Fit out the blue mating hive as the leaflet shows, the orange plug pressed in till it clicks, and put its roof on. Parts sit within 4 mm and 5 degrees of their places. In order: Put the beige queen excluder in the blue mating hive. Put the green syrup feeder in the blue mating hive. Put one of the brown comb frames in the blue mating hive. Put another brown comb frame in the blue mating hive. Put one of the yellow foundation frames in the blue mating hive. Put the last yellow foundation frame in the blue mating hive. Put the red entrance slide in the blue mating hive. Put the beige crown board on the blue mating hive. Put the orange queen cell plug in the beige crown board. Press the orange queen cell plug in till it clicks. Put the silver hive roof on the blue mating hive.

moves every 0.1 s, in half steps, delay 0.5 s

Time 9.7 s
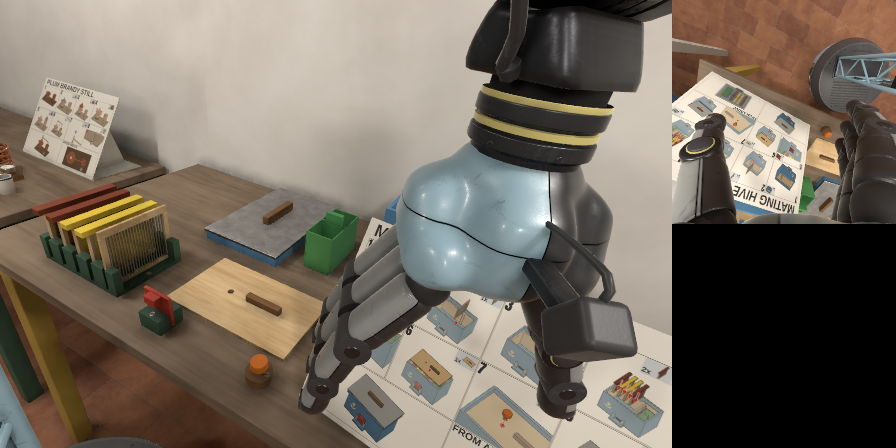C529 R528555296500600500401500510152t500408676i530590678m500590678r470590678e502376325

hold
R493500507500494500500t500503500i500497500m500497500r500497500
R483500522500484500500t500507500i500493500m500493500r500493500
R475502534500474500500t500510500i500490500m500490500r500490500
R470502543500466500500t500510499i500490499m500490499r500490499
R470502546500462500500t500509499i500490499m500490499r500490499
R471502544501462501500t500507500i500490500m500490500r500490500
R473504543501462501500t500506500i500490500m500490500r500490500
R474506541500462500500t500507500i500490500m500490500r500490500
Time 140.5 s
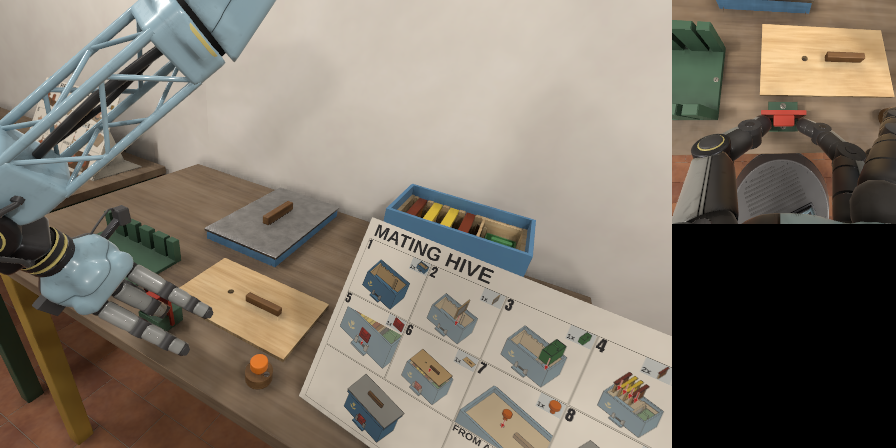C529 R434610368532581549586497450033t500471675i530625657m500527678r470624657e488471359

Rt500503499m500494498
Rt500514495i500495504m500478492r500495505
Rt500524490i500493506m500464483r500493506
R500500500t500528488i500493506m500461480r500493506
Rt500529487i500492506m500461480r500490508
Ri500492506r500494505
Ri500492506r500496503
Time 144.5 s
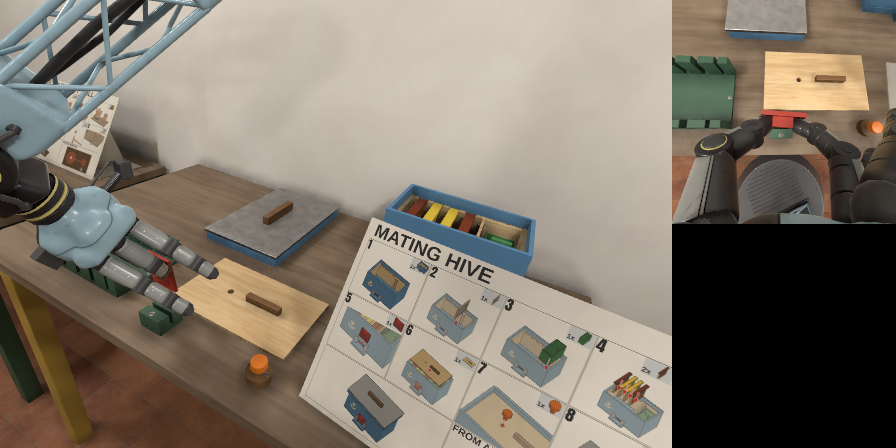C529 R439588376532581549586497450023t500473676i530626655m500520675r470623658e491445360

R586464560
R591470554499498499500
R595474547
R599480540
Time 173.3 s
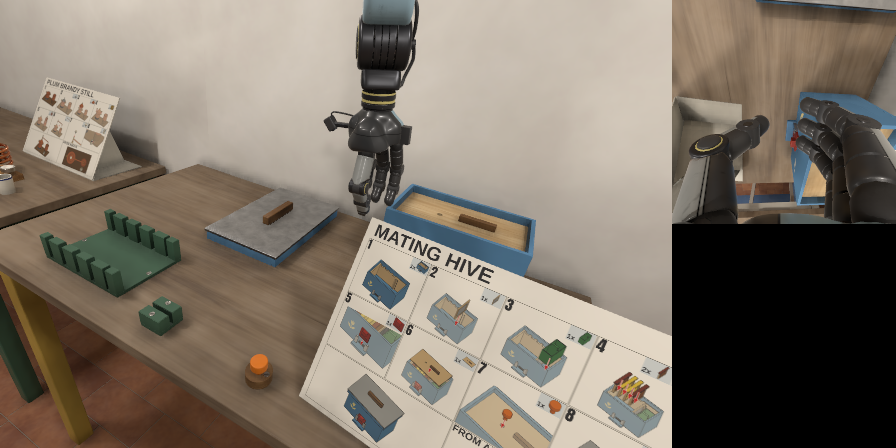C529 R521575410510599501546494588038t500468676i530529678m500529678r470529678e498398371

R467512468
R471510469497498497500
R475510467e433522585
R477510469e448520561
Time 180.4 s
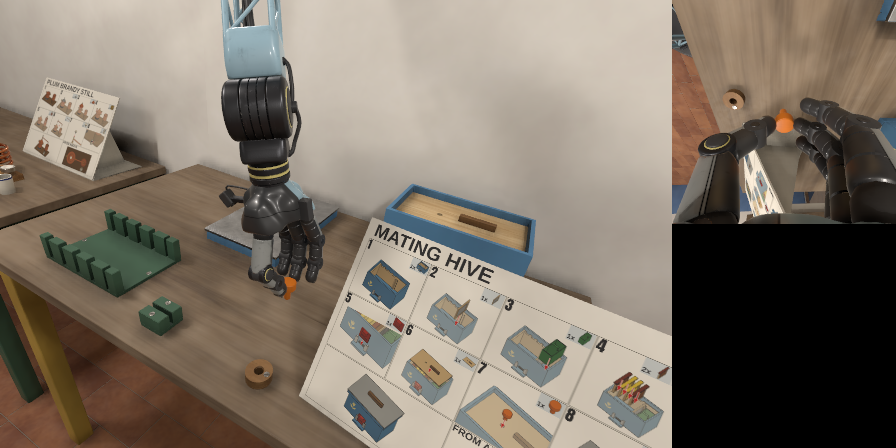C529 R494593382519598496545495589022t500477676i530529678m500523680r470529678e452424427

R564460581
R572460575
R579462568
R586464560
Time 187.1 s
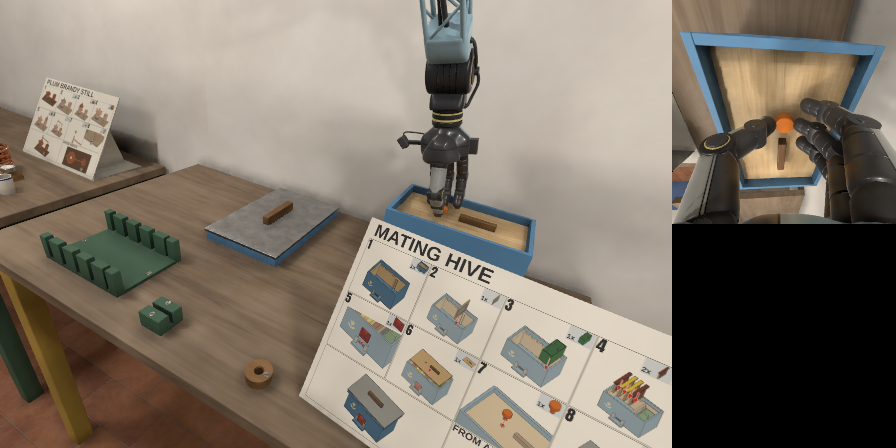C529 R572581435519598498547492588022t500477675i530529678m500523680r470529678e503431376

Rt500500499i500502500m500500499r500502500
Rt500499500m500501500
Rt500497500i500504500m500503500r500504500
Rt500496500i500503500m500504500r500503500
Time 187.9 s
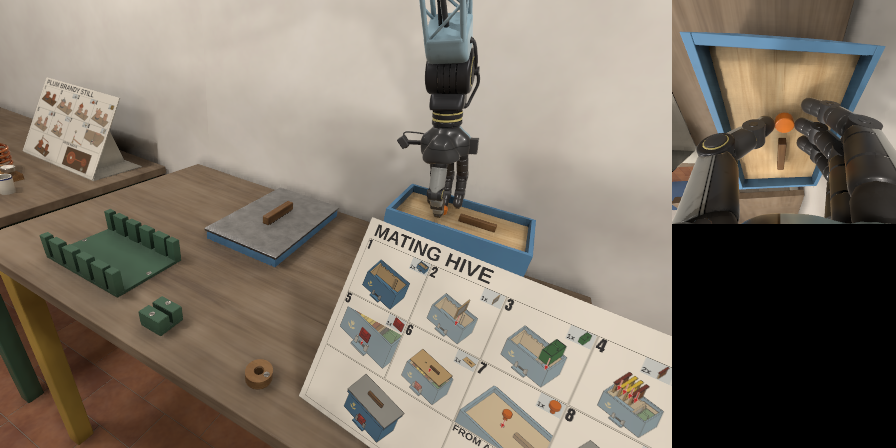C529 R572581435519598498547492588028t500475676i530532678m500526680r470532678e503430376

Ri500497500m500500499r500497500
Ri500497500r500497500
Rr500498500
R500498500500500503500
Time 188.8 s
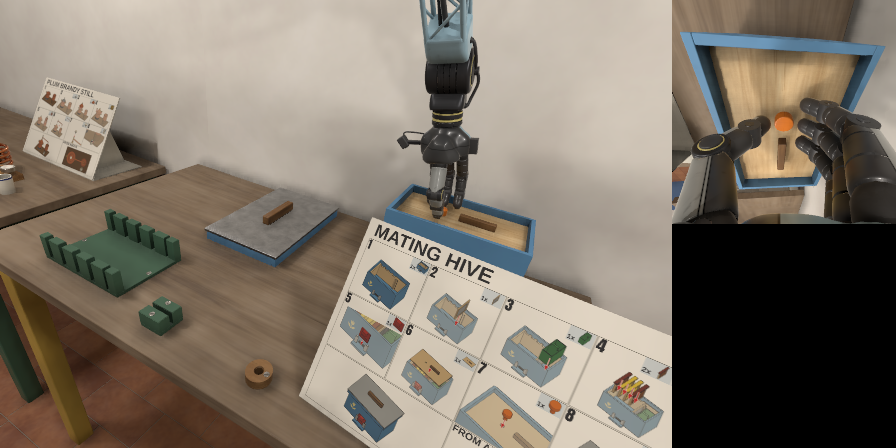C529 R572580435519598498547492588036t500470676i530529678m500529678r470529678e504431376

R514488520504500514500
R516496527
R517506532
R510516522
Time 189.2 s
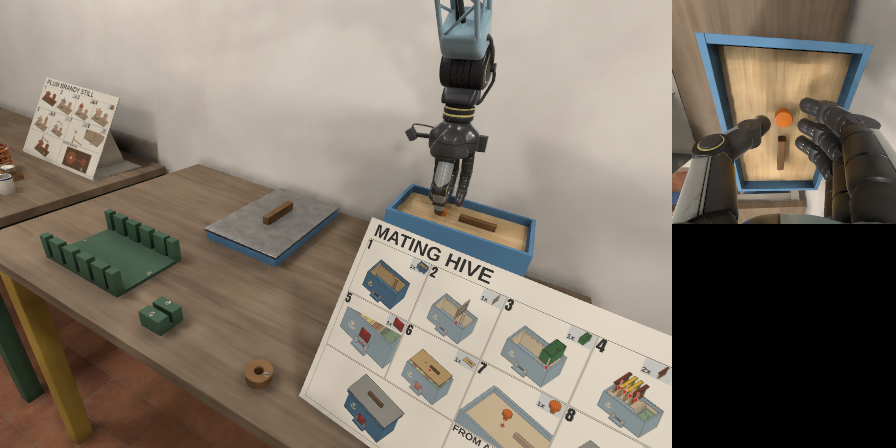C529 R573577435505600501548497588036t500469676i530528678m500529678r470528678e507435369

R505520510
R501520501
R500526500
R500528500
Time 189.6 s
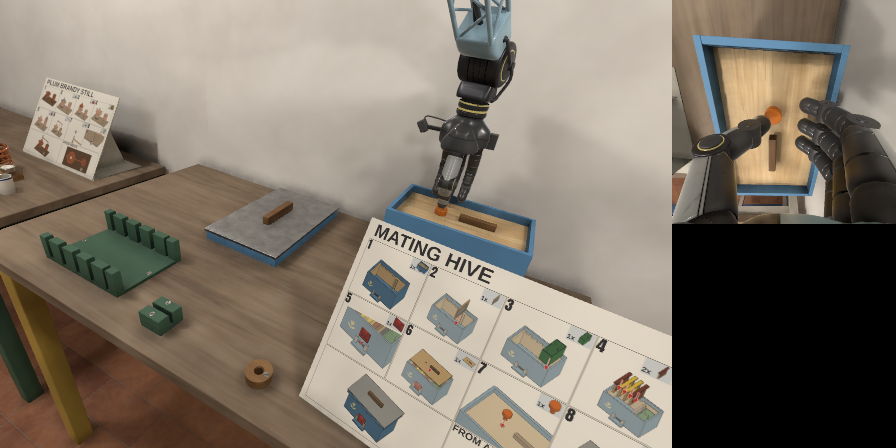C529 R576577440500600502548498588036t500469676i530528678m500529678r470528678e506444371

hold
hold
R500504497
R498486493t500499502
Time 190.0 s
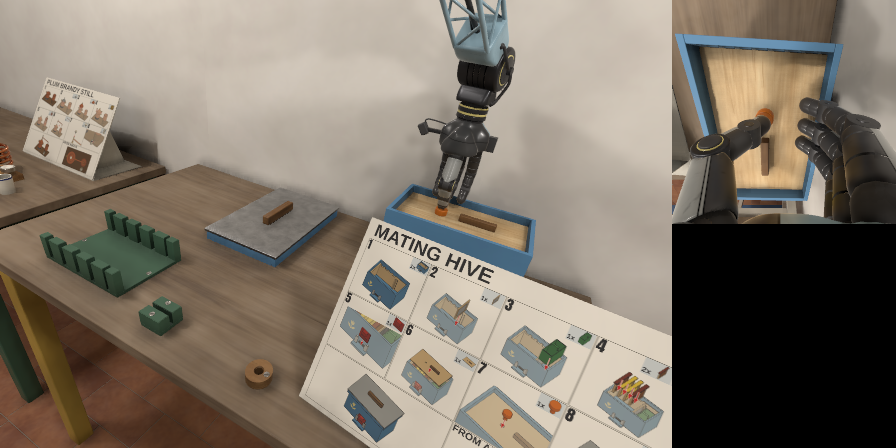C529 R576578441500600501548499588036t500470675i530528678m500529678r470528678e505449373

R492482479
R481484464
R480500469t500501500e514466469
R489516479t500501499e512496481
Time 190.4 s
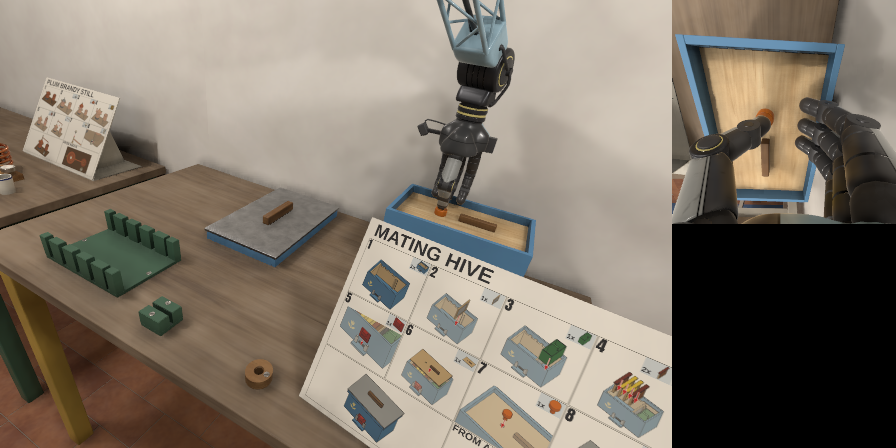C529 R576578441500600501548499588036t500470675i530528678m500529678r470528678e505449373

R494528492
R499524499
R497516500
R500504500
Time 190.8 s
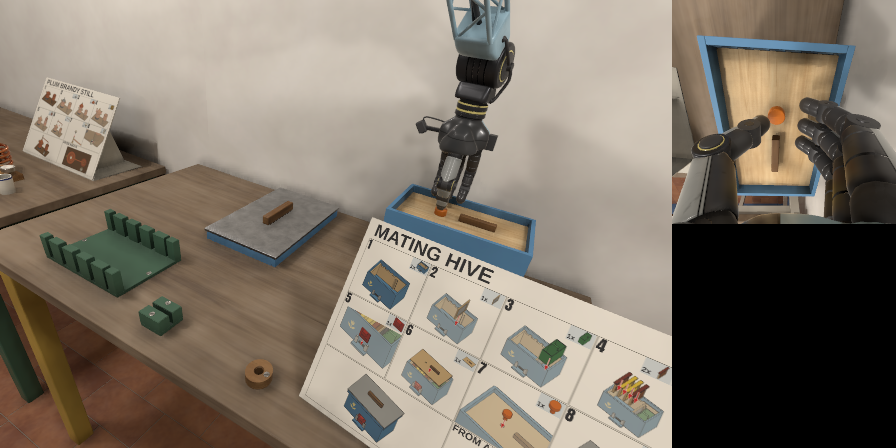C529 R573577435501600502548498588037t500469676i530528678m500529678r470528678e508439368

hold
hold
Rt500507500m500491500
hold
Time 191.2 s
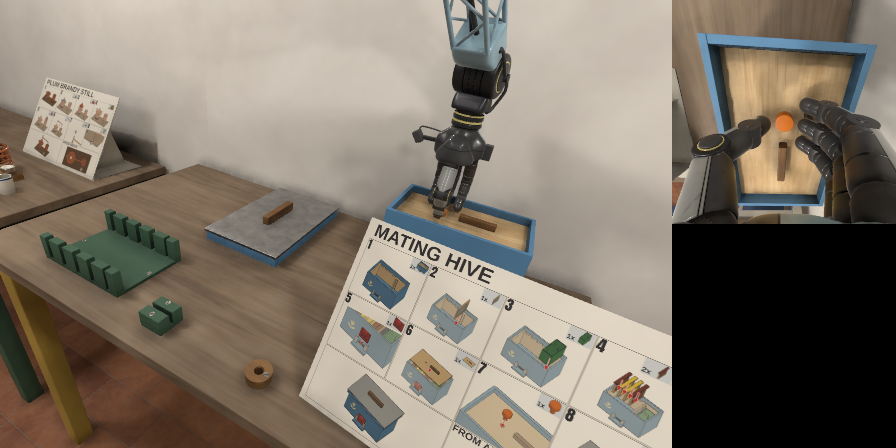C529 R573581434501600502548498588036t500470676i530528678m500529678r470528678e508442367

Rm500491500
Rt500503500m500492500
Rt500505500m500490499
Rt500507500m500488498
Rt500509499m500486496
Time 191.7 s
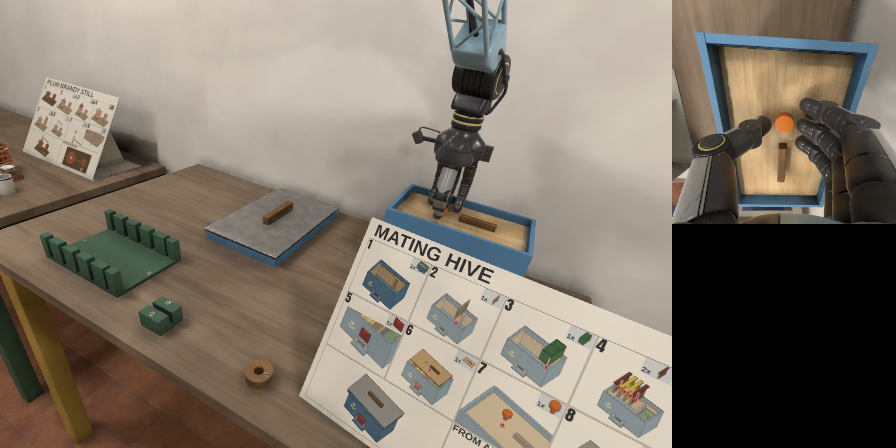C529 R573581434501600502548498588027t500474676i530528678m500524678r470528678e508442367

Rt500511498m500485495
Rt500512497
Rt500513495
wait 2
R500498500
R501494501
R501492501
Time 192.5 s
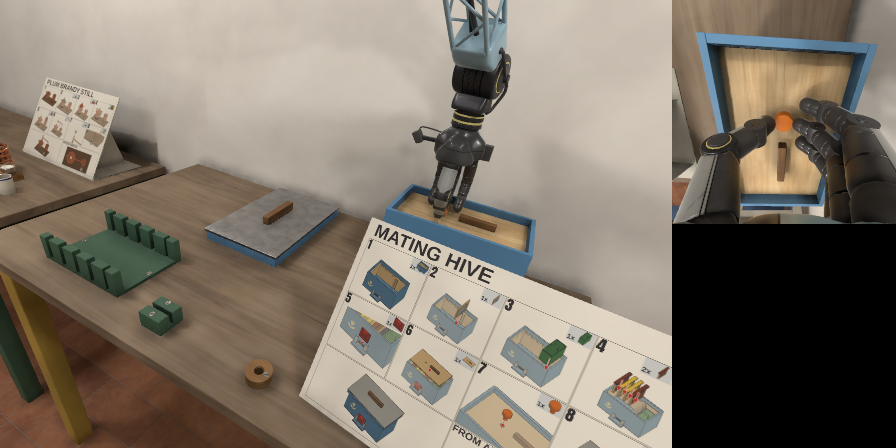C529 R573581434501600502548498588022t500477677i530528678m500522680r470528678e508442367

hold
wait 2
R500504500
R499508499
hold
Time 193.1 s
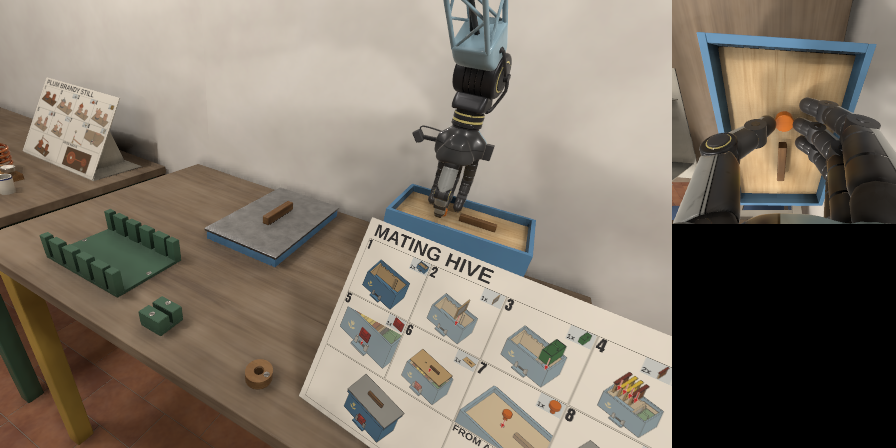C529 R573580434501600502548498588022t500477677i530528678m500522680r470528678e508441367

R499502501
hold
hold
Rt500500499m500498499
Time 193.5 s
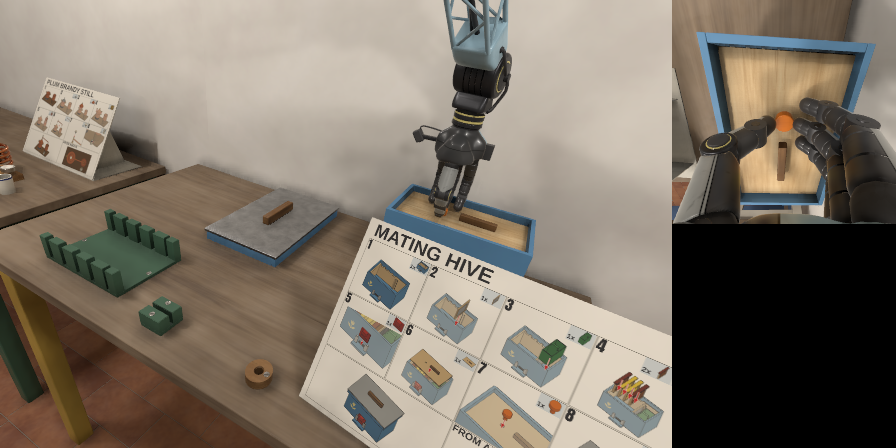C529 R573581434501600502548498588022t500477677i530528678m500522680r470528678e508442367

Rt500501500m500499500
Rt500499500i500501500m500501500r500501500
R499500499
R499498499i500502500m500501500r500502500
R500492500t500499500i500502500m500501500r500502500
R499474501t500495500i500505500m500504500r500505500
R496454502500502500500t500493500m500506499
R481448507500508500500t500495499i500502500m500504498r500502500
R460456512500516500500i500499500r500499500
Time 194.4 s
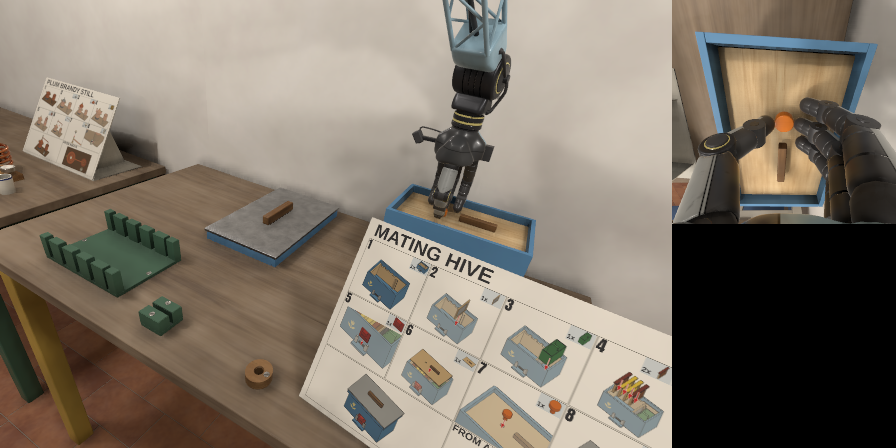C529 R573581434501600502548498588026t500475677i530529678m500525680r470529678e508442367

R432468525500526500500i500498500m500500499r500498500
R410480535500532500500i500497500m500499500r500497500e478434531
R403492537499536501500r500497500
R406500534499538501500i500497500r500497500
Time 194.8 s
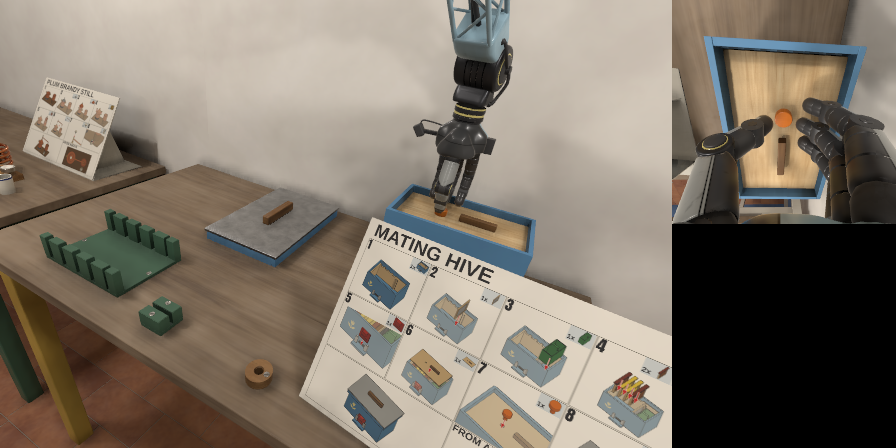C529 R571573435501600502550497586036t500470677i530534678m500529679r470534678e508433367

R413508532500538500500
R415512532500536500500
R420514530500536500500i500499500
R421516529500538500500
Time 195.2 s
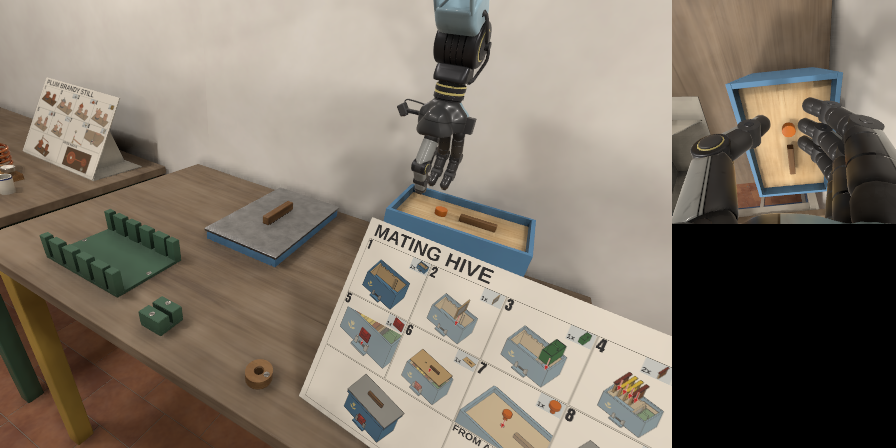C529 R554569441502600502568497573037t500469676i530531678m500529678r470531678e504419373

R424520528500538500500e459490555
R427522528500538500500
R428524527500536500500
R426526525499536499500
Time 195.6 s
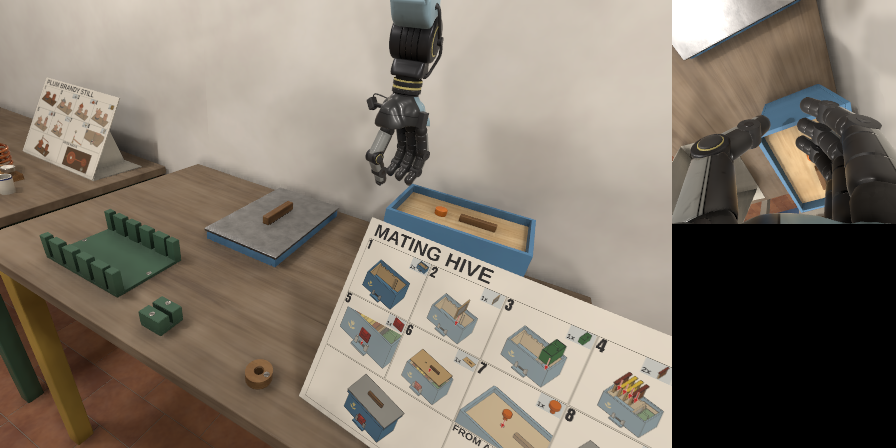C529 R536571448503600502586496551036t500469676i530529678m500529678r470529678e495412385

R425528527499538499500
R425532527500538497500
R427534528500536497500
R425536530500536500500
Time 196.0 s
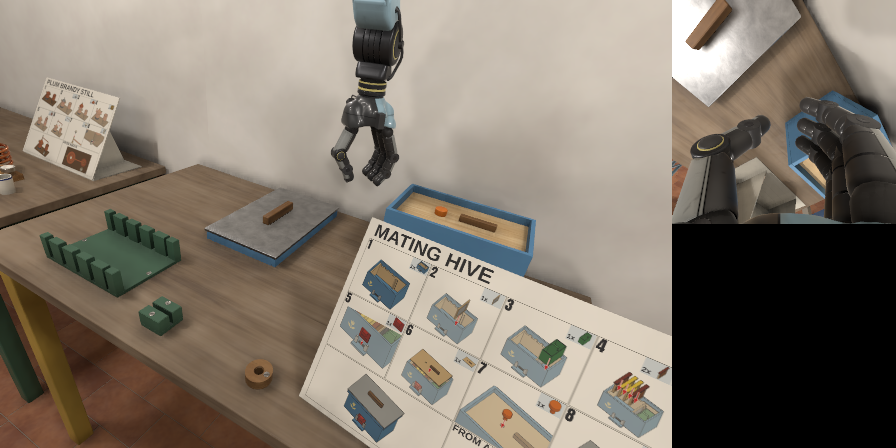C529 R520576454503600501597497525036t500469676i530529678m500529678r470529678e485411397

R421540529500538500500
R419546527499538499500e438534555
R417552530500536497500
R417556530501534499500
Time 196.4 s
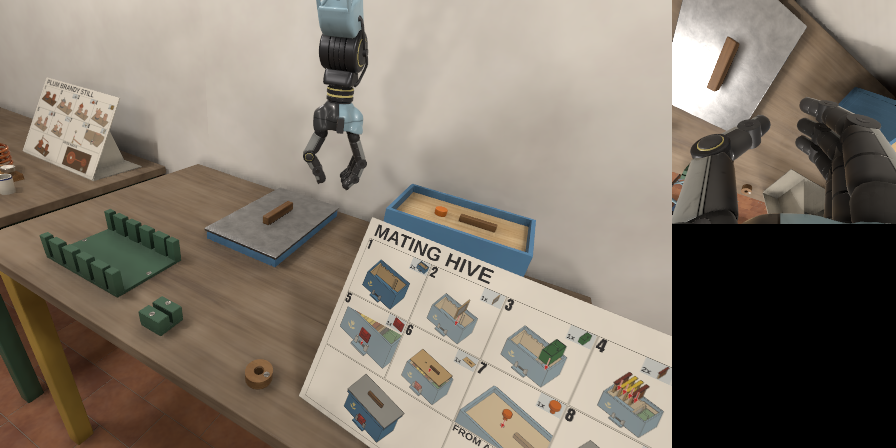C529 R504583460505600500600495497036t500469676i530529678m500529678r470529678e472413411

R429552528500528500500
R446542522499520499500
R471524509
R490508502
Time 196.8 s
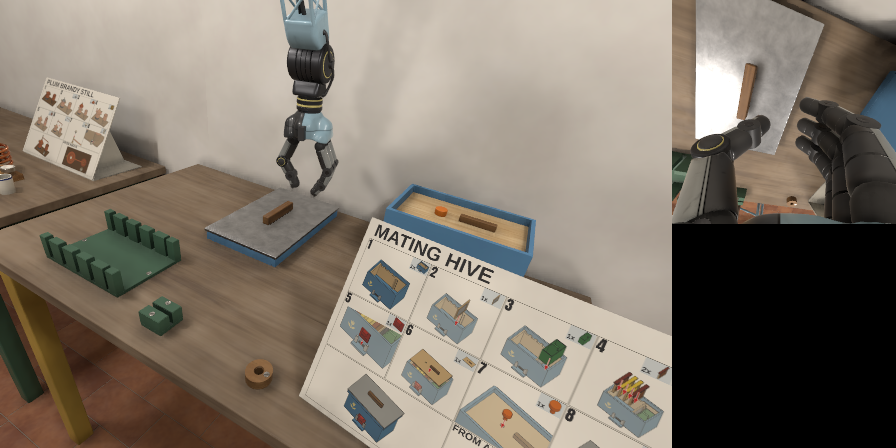C529 R489591465505600498596495472036t500469676i530529678m500529678r470529678e459420423

hold
R500498500501500501500
hold
hold
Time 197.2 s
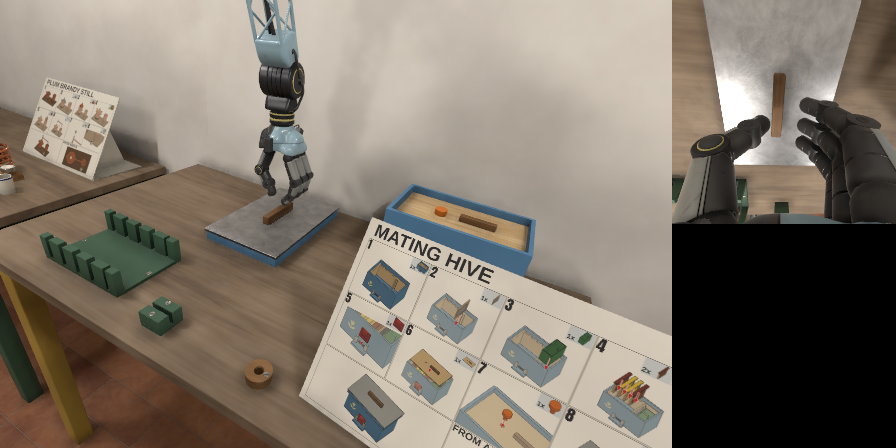C529 R475601470505600497589494455036t500469676i530529678m500528678r470529678e448428430

hold
hold
hold
R501522501
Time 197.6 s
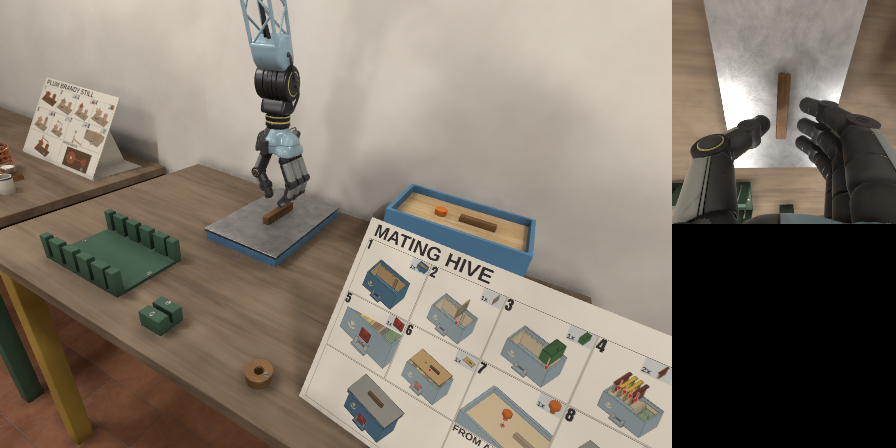C529 R475602470505600498589495455036t500469676i530529678m500528678r470529678e449427430

R504542501
R503546500
R503534503501500499500
R500530500
R500526500
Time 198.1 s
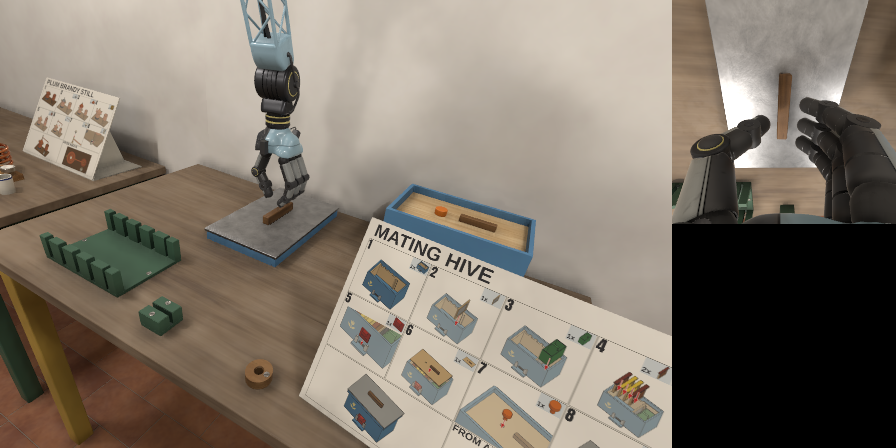C529 R475603471505600498589495455036t500469676i530529678m500528678r470529678e449429430

R499518499
R500506500
hold
hold
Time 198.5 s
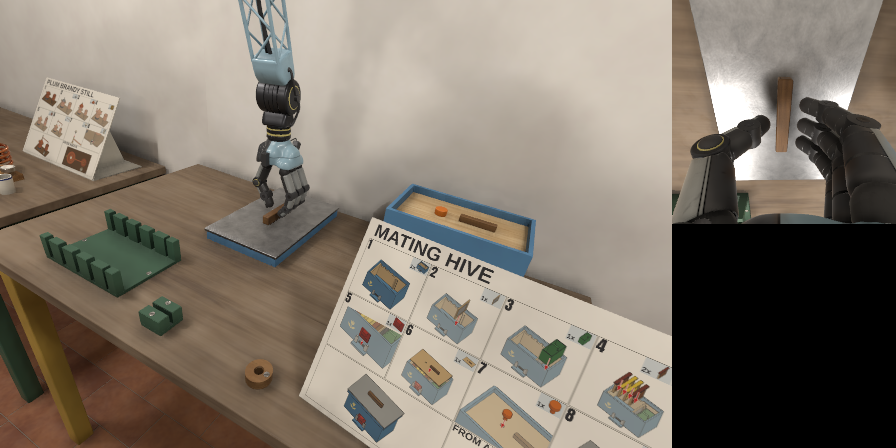C529 R476611471505600498589495455036t500469676i530529678m500528678r470529678e449437430

Rt500503500i500496500m500496500r500496500
Rt500504500i500495500m500494500r500494500
Ri500495500m500494500
Rt500504500i500495500m500494500r500494500
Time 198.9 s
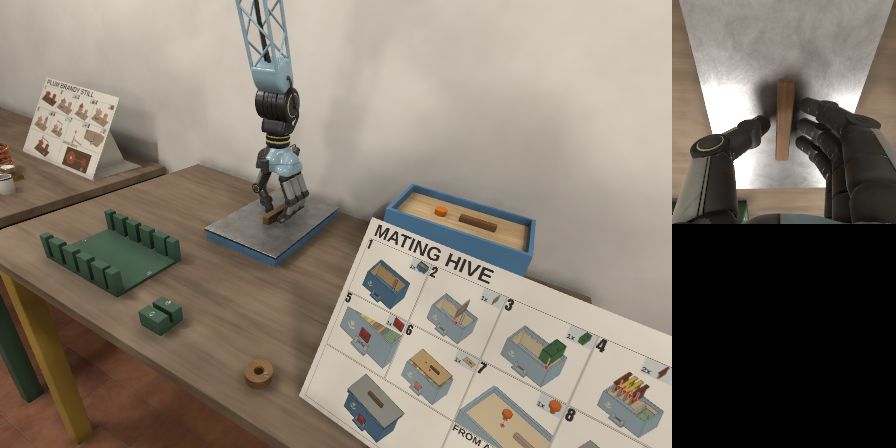C529 R476613471505600498589495455036t500469676i530529678m500528678r470529678e449439430

Rt500504500i500495500m500494500r500494500
Rt500504500i500495500m500494500r500494500
Rt500504500i500495500m500494500r500494500
Rt500504500i500495500m500499499r500498500
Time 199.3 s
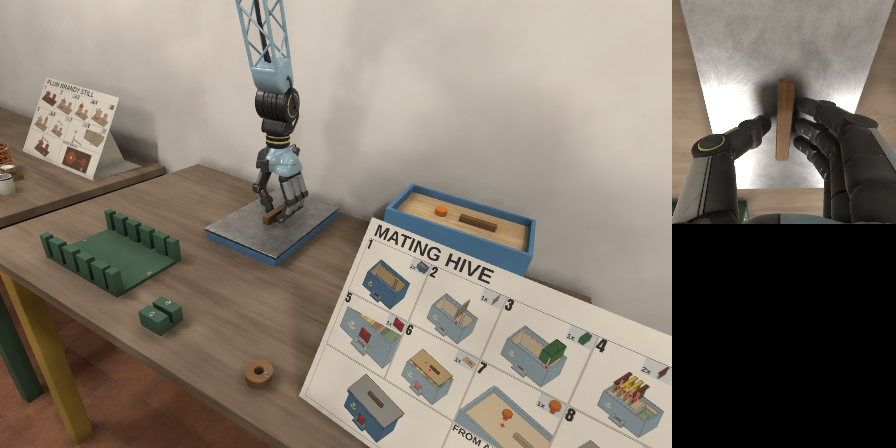C529 R475613471505600498589495455028t500472676i530524678m500523678r470524678e449439430

Rt500504500i500495500r500500499
Rt500501500i500500499
Rt500509497i500494498m500492498r500492498
Rt500519492i500488495m500486496r500487496
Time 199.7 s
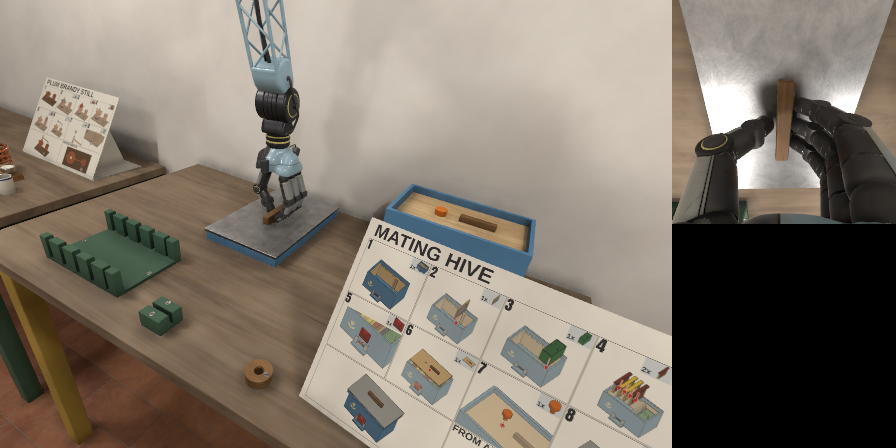C529 R476613470505600498589495455019t500476676i530518678m500518679r470518679e449439430

Rt500526488i500483494m500483494r500483494
Ri500485494
Ri500485494
hold
hold
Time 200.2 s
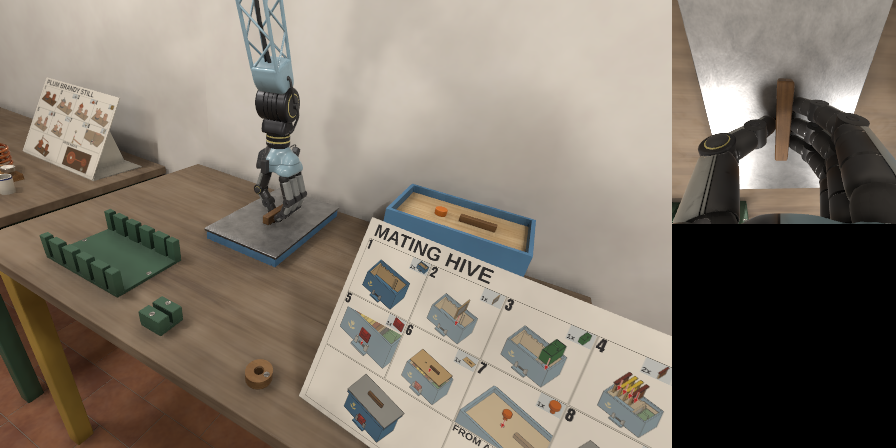C529 R476614470505600498589495455015t500478675i530516678m500516678r470516678e449439430

R499466501
R500430500
R505398497500492500500
R509386487500484500500
R521386479500478500500e526392467
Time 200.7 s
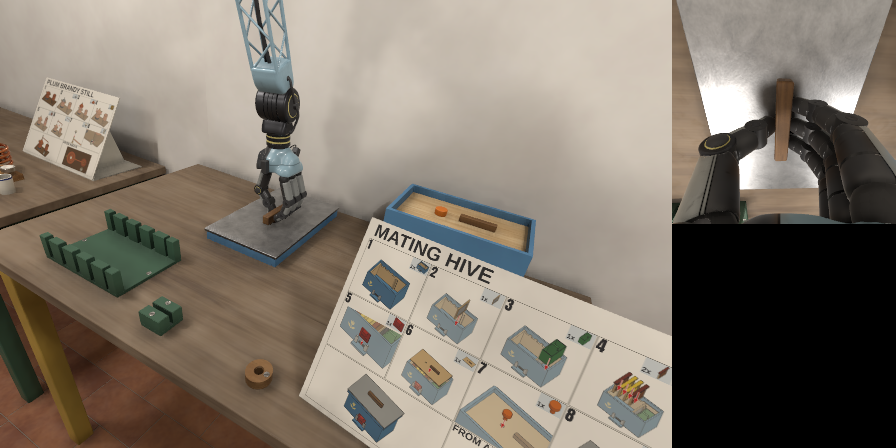C529 R476613470505600498589495455014t500479675i530516678m500516678r470516678e449439430

R529392470499476501500
R539398462499474501500
R544400459499472501500
R550406456499470501500
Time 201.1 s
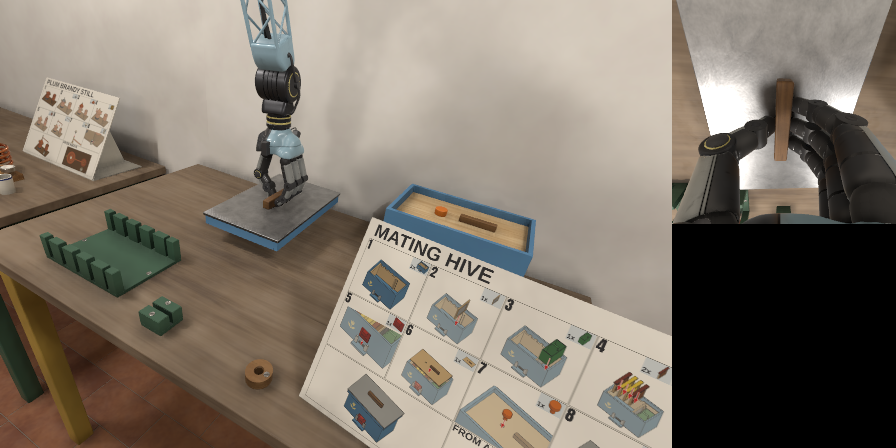C529 R476596469505600499592494460014t500478675i530516678m500516678r470515678e449421429

R558412453500468500500
R565418451500466500500
R568422451499466501500
R572426449499466501500
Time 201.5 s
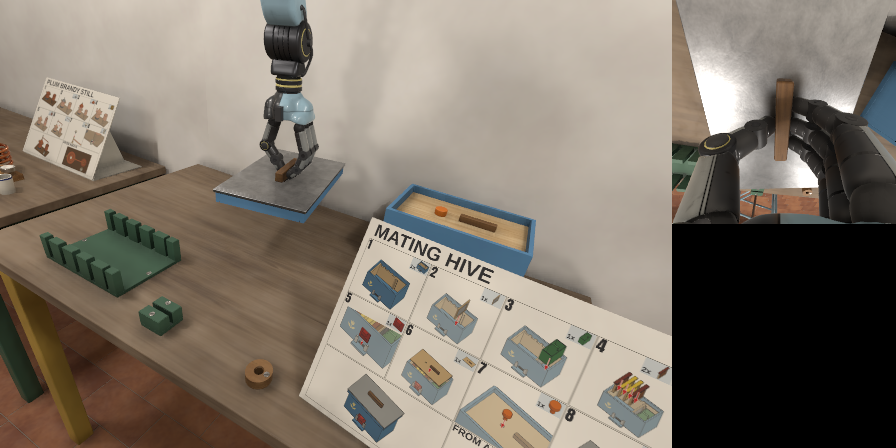C529 R484574462506600500597494478014t500478675i530516678m500516678r470515678e456401419

R578432452499466501500e561458410
R582440453499464501500e566472408
R588446452500464500500
R594452455501464501500
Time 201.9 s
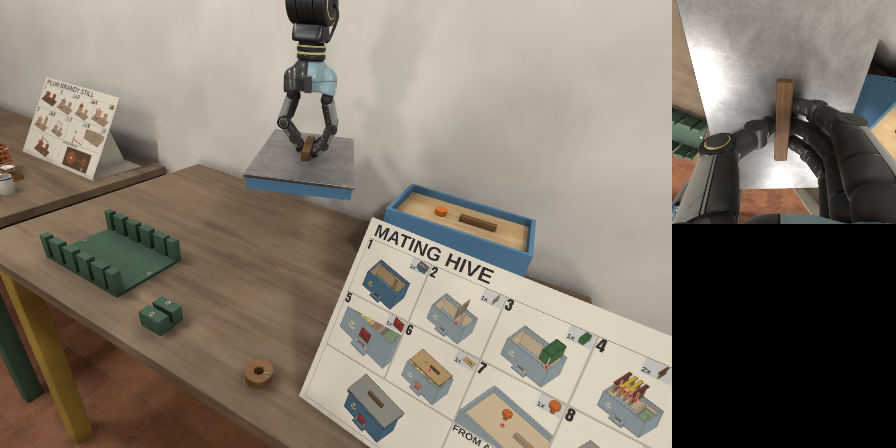C529 R497557452506600501600494503014t500478675i530516678m500516678r470515678e466386404

R595458459501464501500
R601468462500466500500
R604478464500466500500
R605488470500466500500e560542430
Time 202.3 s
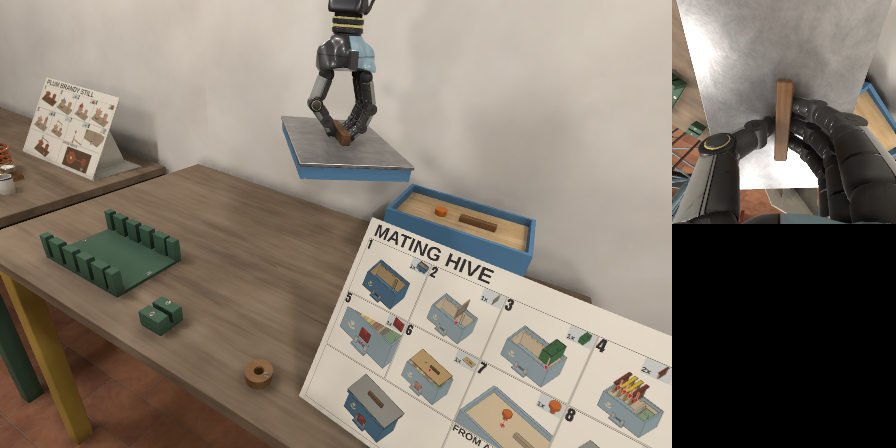C529 R515544442506600502595494530014t500478675i530516678m500516678r470515678e479379386

R606500474500466500500
R609512477500468500500
R605524484501470499500
R599540489503470500500
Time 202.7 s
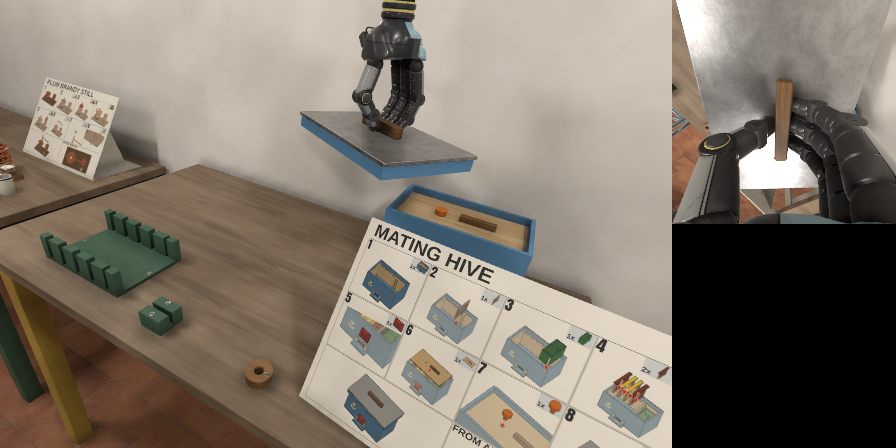C529 R537537434505600503584494554014t500478675i530516678m500516678r470515678e491381369

R590554492501472499500
R578572497501474499500
R562582502501478499500e527614500
R537580504501482499500
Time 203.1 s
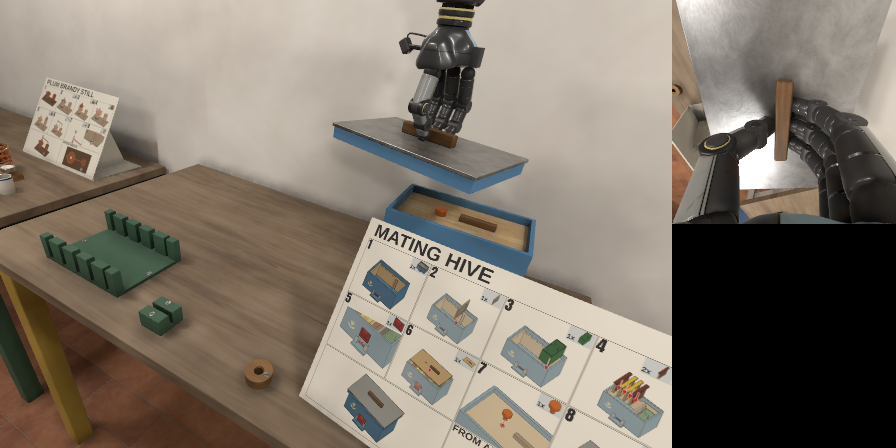C529 R560540429503600504569495572014t500479675i530516678m500516678r470515678e502395359

R517564502500486497500
R504534504
hold
hold
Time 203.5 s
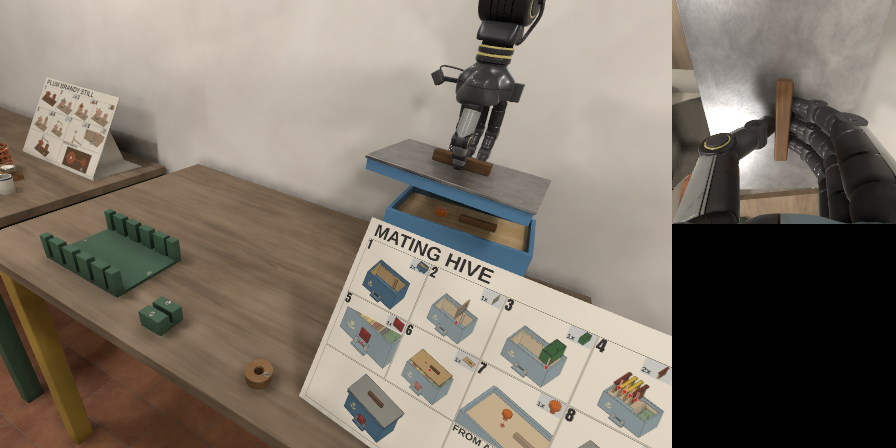C529 R578557428501600505552495585014t500479675i530516678m500516678r470515678e510419357

hold
R497496500
hold
hold
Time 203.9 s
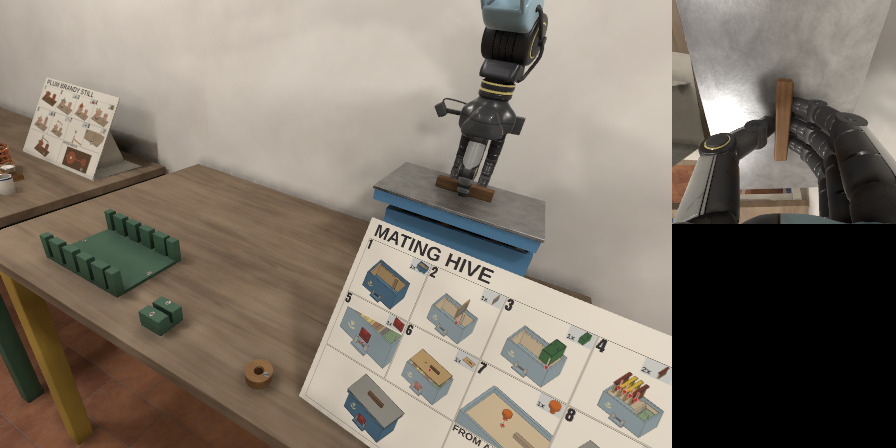C529 R580565428502600504548495588014t500479675i530516678m500516678r470515678e511429359

hold
hold
hold
R503506500504500496500
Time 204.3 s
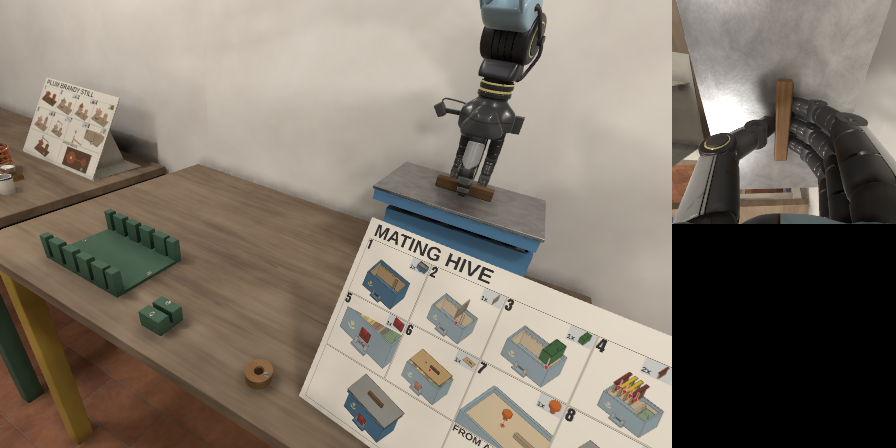C529 R580564428502600504548495588014t500479675i530516678m500516678r470515678e511428359

R507516501505500491500
R508516500505498491500
R510510501504498493500
R510504501
R509500502501500499500
R510498504500500500500
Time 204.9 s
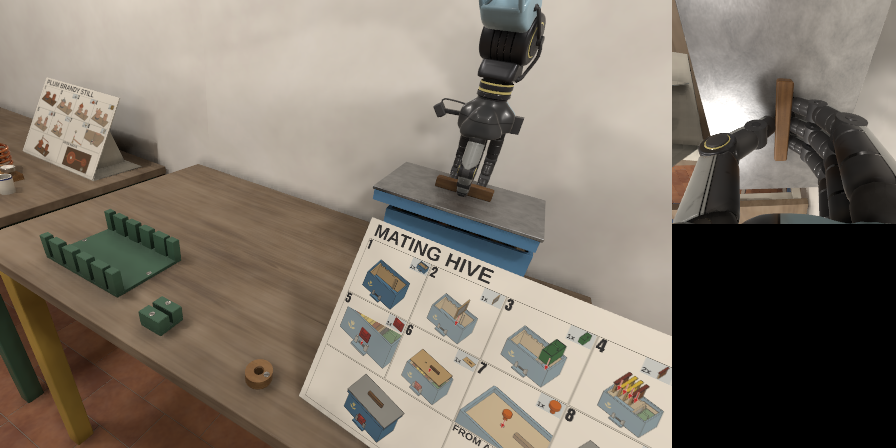C529 R580566428504600506548492587014t500478675i530516678m500516678r470515678e511429358

R509500502499500501500
R506504503497500506500
R504506501496500507500
R501508501497500506500
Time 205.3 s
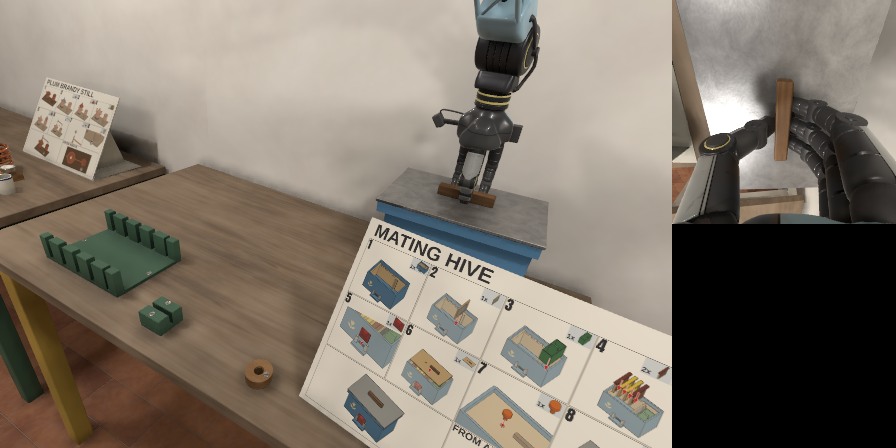C529 R583569429508599508547489588014t500478675i530516678m500516678r470515678e511430358

R497508500
R496510502500500500500
R497512500
R497514500
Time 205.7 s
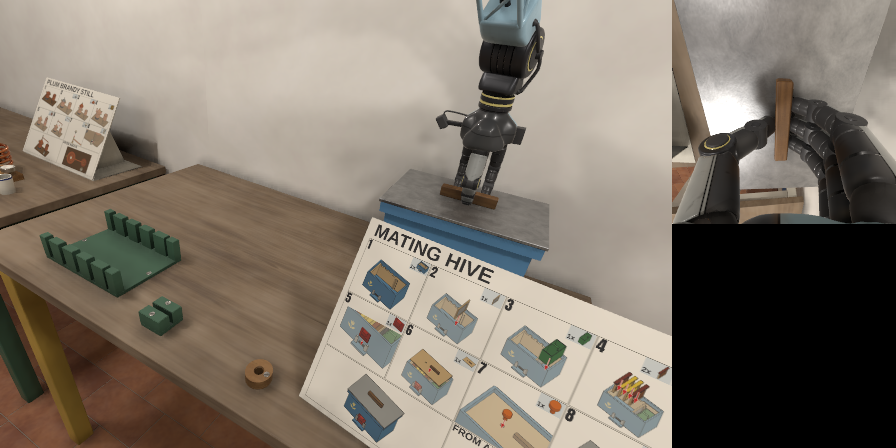C529 R584570429505600507547491588014t500478675i530516678m500516678r470515678e511436360

R497514500
hold
R499498499
hold
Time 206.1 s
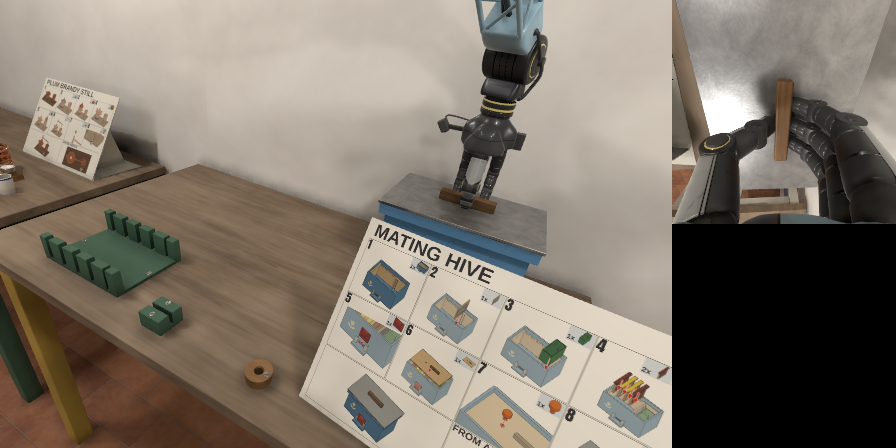C529 R584573429504600506547493588014t500479675i530516678m500516678r470515678e511439361

Rt500526488i500484493m500486495
R499502499t500520491i500488495m500489496r500489496
Rt500507498i500496499m500496499r500496499
Rt500499500i500501500m500501500r500501500
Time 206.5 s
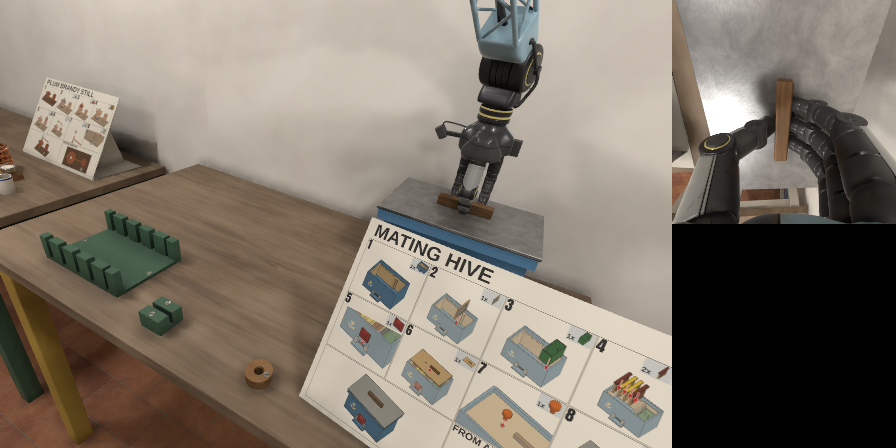C529 R584575429504600506547493588014t500479675i530516678m500516678r470515678e510441361

hold
R500502500t500499500
Rt500499500i500501500m500501500r500501500
Rt500497500i500503500m500503500r500503500
Rt500492500i500509499m500509499r500509499
Rt500486501i500512500m500512500r500512500
Rt500483501i500511500m500511500r500511500
Rt500484501i500506500
